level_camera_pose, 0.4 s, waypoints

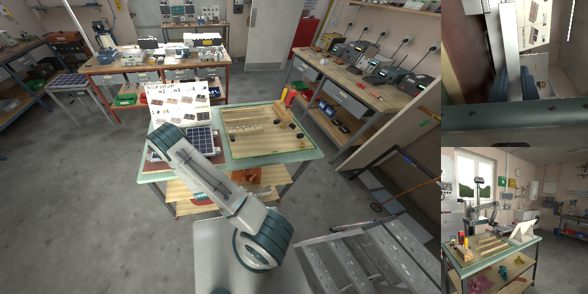R -114 668 512, -13 -2 99, 0 -100 -2, 17. Base. Camera 739, 0 76 65, 100 0 0
R471667378487498599500400498017 B500500500

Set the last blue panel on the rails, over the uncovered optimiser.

R471667378487498599499400498032
